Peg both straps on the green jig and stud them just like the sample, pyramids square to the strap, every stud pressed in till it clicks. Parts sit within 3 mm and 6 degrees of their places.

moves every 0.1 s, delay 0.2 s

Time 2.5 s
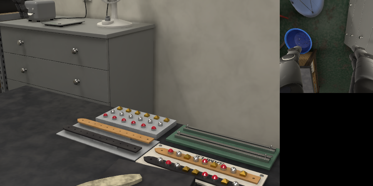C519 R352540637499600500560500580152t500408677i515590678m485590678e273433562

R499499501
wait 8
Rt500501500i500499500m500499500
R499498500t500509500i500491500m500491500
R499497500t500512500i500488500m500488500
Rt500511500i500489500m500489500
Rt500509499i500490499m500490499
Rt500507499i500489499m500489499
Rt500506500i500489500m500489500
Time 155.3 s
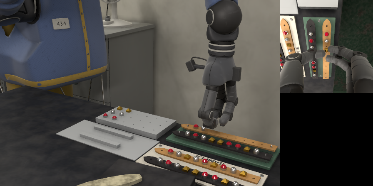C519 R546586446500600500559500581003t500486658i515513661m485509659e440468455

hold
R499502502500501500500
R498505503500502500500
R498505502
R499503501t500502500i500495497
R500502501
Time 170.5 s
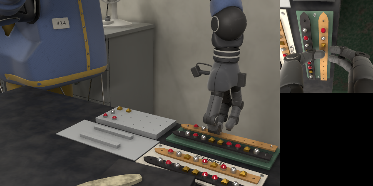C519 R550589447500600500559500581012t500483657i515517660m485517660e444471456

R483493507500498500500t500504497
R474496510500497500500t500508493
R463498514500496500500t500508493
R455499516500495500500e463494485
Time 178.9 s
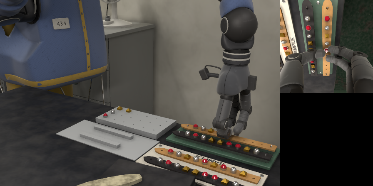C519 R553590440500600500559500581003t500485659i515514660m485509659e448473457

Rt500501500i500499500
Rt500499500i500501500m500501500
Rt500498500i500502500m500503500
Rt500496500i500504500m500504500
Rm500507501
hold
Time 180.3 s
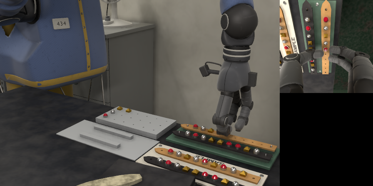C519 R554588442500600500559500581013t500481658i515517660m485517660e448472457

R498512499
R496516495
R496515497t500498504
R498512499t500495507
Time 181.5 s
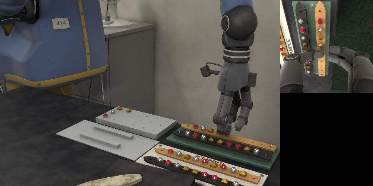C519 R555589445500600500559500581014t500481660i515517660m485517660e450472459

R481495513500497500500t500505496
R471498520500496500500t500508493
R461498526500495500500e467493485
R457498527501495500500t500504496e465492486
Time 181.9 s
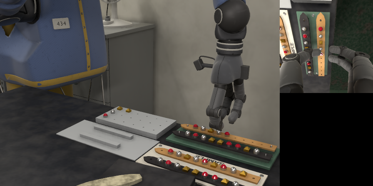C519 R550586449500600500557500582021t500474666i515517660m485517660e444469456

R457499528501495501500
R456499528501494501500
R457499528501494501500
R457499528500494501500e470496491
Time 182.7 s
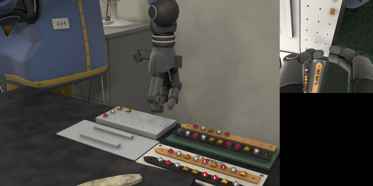C519 R512586473501600499542501591013t500481659i515517660m485517660e413462446

R472502518501496501500e483502495
R481503513
R487504509500499501500
R492504507500498501500
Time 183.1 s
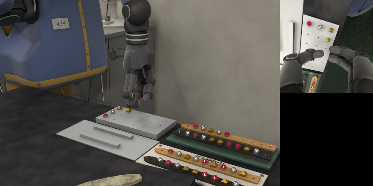C519 R496587483501600500536500593013t500481659i515517660m485517660e402462443

R495502505
hold
hold
hold
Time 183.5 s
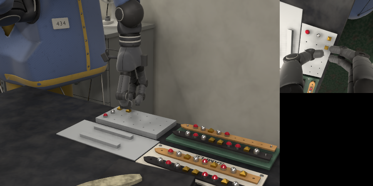C519 R492588485500600500534500594013t500481659i515517660m485517660e400462443

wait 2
R500502501500501500500
R501506500
R501507500500501500500
R500507501
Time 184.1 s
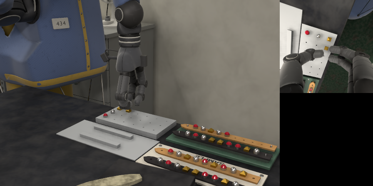C519 R492589485500600500535500594013t500481659i515517660m485517660e400463442

hold
hold
Rt500503500i500496500m500496500
R500499501t500504500i500495500m500495500
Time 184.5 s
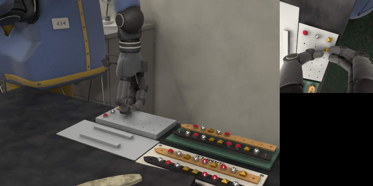C519 R492592485500600500536500593013t500481659i515517660m485517660e401465442

Rt500504500m500495500
Rt500504500i500495500m500495500
Rt500504500i500495500m500495500
Rt500499500i500501500m500495500
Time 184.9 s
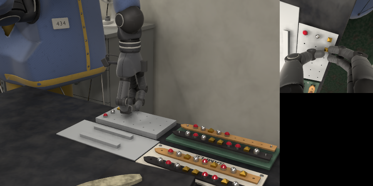C519 R492592485500600500536500593006t500485659i515513660m485513660e401465442

Rt500501498i500498498m500500499
Rm500501499
Rt500503499i500497499m500500499
Rt500503499
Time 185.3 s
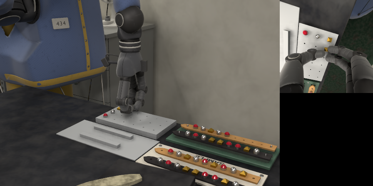C519 R492592485500600500536500593003t500485659i515513660m485508660e401465442

hold
Ri500496499
hold
hold
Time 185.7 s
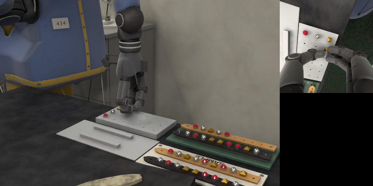C519 R492592485500600500536500593002t500486659i515513660m485508659e401465442

R500495502
R500491501
R501487500
R503485499e497492503
R510486495500501500500e502493504
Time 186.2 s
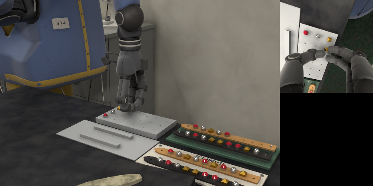C519 R492590485500600500536500593002t500486659i515513661m485508659e401464442

R518489490500502500500e507497503
R528494481500503500500e515501503
R536497475500504500500e522504503
R539499473500505500500e526506504
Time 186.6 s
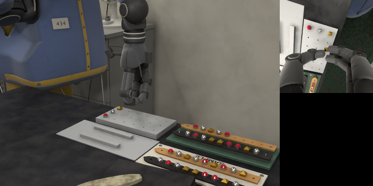C519 R496585482500600500537500593002t500486659i515513661m485508659e402461444

R540499473499505500500e528506505
R540499473499505500500e529507505
R540498472499505499500e529507506
R539498473499504499500e531507508
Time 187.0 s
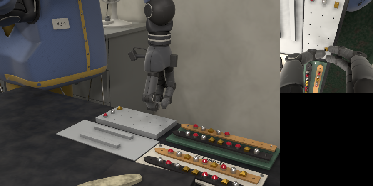C519 R513585470499600501543499590002t500486659i515513661m485508659e413462446

R539499473499504499500e532508509
R540499472499505499500
R540499472499505499500
R539499473499505500500
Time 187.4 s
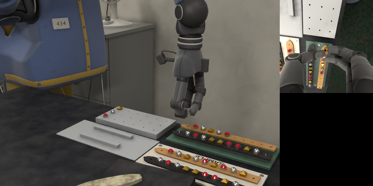C519 R531585457499600501549499587002t500486659i515513661m485508659e427465450

R539498474498504499500e538511516
R533499479498504499500e533510515
R525500483e527512512
R518501488499502499500e521511509
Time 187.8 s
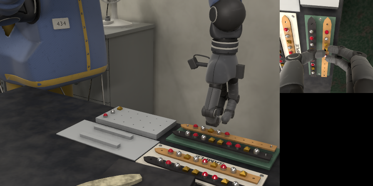C519 R549585444499600501555499583002t500486659i515513661m485508659e443469456

R512502493
R507501496t500502499i500495497
R504501498499501500500
hold
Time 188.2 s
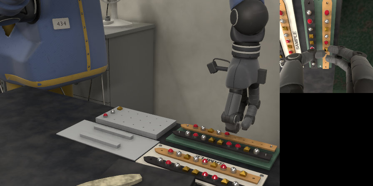C519 R558586438500600501558499581002t500486659i515513661m485508659e452472460

hold
hold
hold
hold
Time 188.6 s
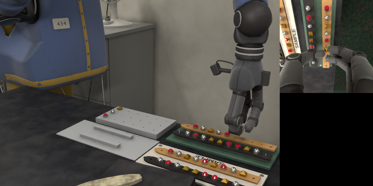C519 R559586437500600500559500581002t500486659i515513661m485508659e454473461

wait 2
R499501502
R497504503500499500500
R498505502
R499503501
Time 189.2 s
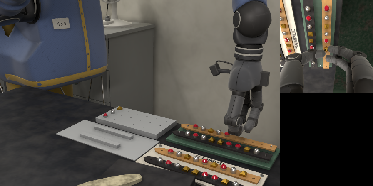C519 R559587437500600500559500581002t500486659i515513661m485508659e454473461

R500503502
R500502502
R500502501
R500501501
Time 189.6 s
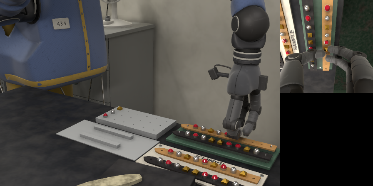C519 R558589438500600500558500581002t500486659i515513661m485508659e453474460

hold
hold
R499499501
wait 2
R500499501500502500500
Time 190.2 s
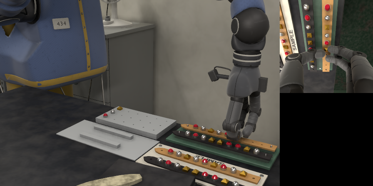C519 R558590437500600500558500581002t500486659i515513661m485508659e453475460

R500498501500504500500t500502499i500497498
Rt500501500i500499499
Rt500499500i500501500m500501500
Rt500498500i500502500m500503500
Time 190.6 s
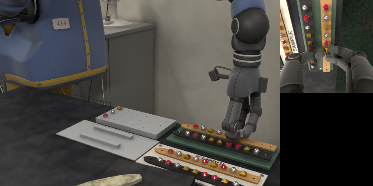C519 R558590437500600501561500579002t500486659i515513661m485508659e453475460

Rt500496500i500504500m500504500
Rt500496500i500504500m500507501
Rm500506501
hold
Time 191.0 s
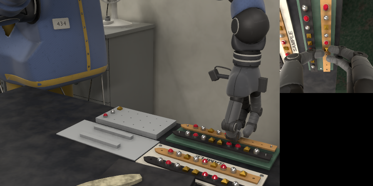C519 R558590437500600501561500579008t500483659i515515661m485511659e453475460

hold
Rm500501500
Rm500501500
R500495502
R500491503t500501500
R500491508
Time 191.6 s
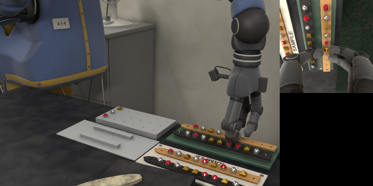C519 R558590437500600501561500579013t500481659i515517661m485516660e453475460

R501495513
R501500511
R499505505
R497513499
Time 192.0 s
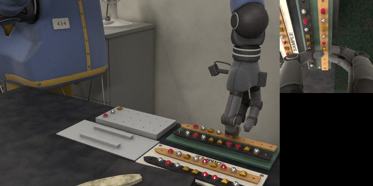C519 R558588440500600500561500579013t500482659i515517661m485517660e453474460

R496517495
R496515497t500497503
Rt500494506
R500509501500500500500t500491509
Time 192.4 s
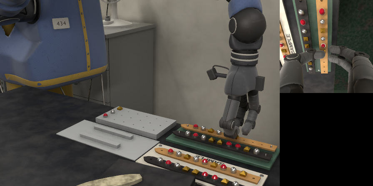C519 R557591440500600500561500579008t500487653i515517661m485517660e452476459

Rt500489511
R500506502t500488512
R502497505t500487513
R504488507t500486514e505494506
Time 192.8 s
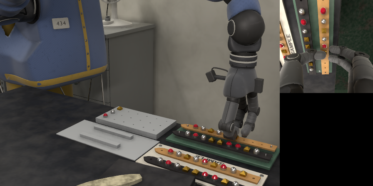C519 R557591440500600500561500579007t500488651i515517661m485517660e452476458

R500486506t500487511
R494487505t500491506
R486491507500499500500t500501498
R478495510500498500500t500507494
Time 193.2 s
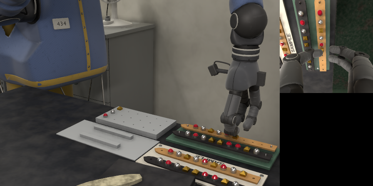C519 R558588442500600500561500579019t500476664i515517661m485517660e453473460

R466498515500496500500t500508494
R455498519500495500500t500506496e460491481
R451498521501495500500e457491482
R451498521501495500500e459494483
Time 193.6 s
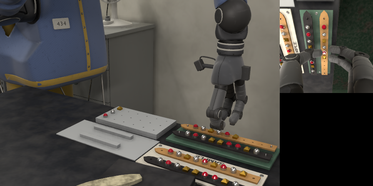C519 R548586446500600499558501581016t500479661i515517661m485517660e442470455

R451499521501495501500e460496485
R451499521501494501500e459497486
R451499520500495501500e461498488
R451498520500495501500e461497490
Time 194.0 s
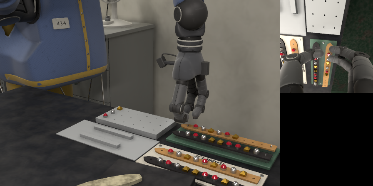C519 R526585455501600500552500585013t500482659i515517661m485517660e422465447

R451499521501495501500e461499491
R451499521501495501500e461500492
R450499521501495502500e462501493
R452499520501495502500e463502494
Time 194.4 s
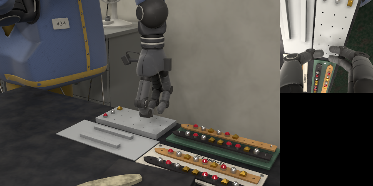C519 R504585464501600499545500589013t500482659i515517661m485517660e403463443

R460501517501496501500e469503495
R469502513500496501500
R478503510
R486505507501499501500
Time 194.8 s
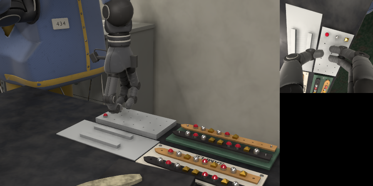C519 R484586472501600500538500592013t500482659i515517661m485517660e386463441

R491504505501499501500
R495502503
R498500502
hold
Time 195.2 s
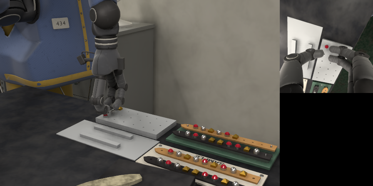C519 R476588475500600500536500593013t500482659i515517661m485517660e381465439

hold
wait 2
R500502502
R499506502
R499507502
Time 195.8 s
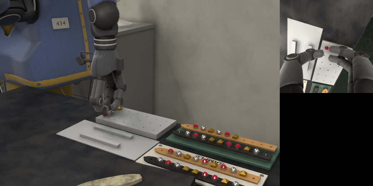C519 R476588475500600500535500593013t500482659i515517661m485517660e381465439

R500507502
R500504501
hold
hold
